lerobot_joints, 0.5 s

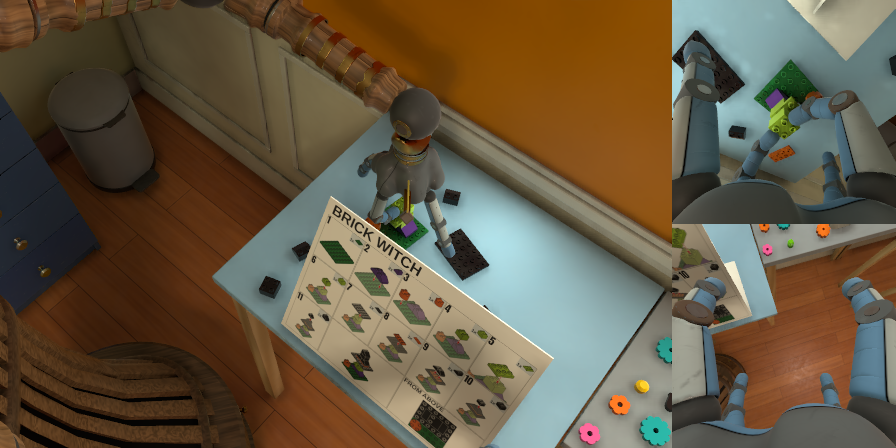R joints 26 16 0 122 19 -112 101, 645 -417 236, 49 9 -87, -36 -89 -29, 195, tips 0 -110 179, 109 0 179, 0 109 179, -109 0 179. L joints 39 70 -102 84 71 -77 77, 721 190 68, -1 0 -100, -89 -46 1, 25, tips 0 22 161, 126 0 173, 0 -23 161, -116 0 177. Torso joints 425. Base. Camera 460 -470 1198, 10 50 -86, 97 -22 -2
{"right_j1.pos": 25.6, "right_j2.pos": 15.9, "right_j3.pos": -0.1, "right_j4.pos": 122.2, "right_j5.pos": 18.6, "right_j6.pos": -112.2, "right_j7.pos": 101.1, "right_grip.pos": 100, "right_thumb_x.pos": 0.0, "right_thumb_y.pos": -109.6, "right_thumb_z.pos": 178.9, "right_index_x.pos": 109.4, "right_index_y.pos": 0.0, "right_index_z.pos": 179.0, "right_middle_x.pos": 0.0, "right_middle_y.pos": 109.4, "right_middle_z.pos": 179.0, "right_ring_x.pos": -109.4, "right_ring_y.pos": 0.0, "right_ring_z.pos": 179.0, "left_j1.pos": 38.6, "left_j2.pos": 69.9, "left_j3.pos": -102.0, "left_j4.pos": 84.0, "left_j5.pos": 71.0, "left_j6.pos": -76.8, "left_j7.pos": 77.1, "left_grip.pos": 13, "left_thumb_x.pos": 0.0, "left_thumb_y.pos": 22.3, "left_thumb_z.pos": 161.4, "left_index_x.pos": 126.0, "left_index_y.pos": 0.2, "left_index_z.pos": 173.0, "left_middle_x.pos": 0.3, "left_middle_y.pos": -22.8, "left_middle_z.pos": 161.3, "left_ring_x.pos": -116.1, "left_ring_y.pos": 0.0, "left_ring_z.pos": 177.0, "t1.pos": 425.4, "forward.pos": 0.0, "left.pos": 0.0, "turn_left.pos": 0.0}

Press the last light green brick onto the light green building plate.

{"right_j1.pos": 25.6, "right_j2.pos": 15.9, "right_j3.pos": -0.1, "right_j4.pos": 122.2, "right_j5.pos": 18.5, "right_j6.pos": -112.2, "right_j7.pos": 101.2, "right_grip.pos": 100, "right_thumb_x.pos": 0.0, "right_thumb_y.pos": -109.6, "right_thumb_z.pos": 178.9, "right_index_x.pos": 109.4, "right_index_y.pos": 0.0, "right_index_z.pos": 179.0, "right_middle_x.pos": 0.0, "right_middle_y.pos": 109.4, "right_middle_z.pos": 179.0, "right_ring_x.pos": -109.4, "right_ring_y.pos": 0.0, "right_ring_z.pos": 179.0, "left_j1.pos": 38.4, "left_j2.pos": 69.2, "left_j3.pos": -102.2, "left_j4.pos": 83.1, "left_j5.pos": 70.4, "left_j6.pos": -76.2, "left_j7.pos": 76.6, "left_grip.pos": 5, "left_thumb_x.pos": 0.0, "left_thumb_y.pos": 7.6, "left_thumb_z.pos": 150.6, "left_index_x.pos": 129.0, "left_index_y.pos": 0.1, "left_index_z.pos": 170.9, "left_middle_x.pos": 0.2, "left_middle_y.pos": 0.0, "left_middle_z.pos": 143.8, "left_ring_x.pos": -116.8, "left_ring_y.pos": 0.0, "left_ring_z.pos": 176.4, "t1.pos": 425.3, "forward.pos": 0.0, "left.pos": -0.1, "turn_left.pos": 0.0}
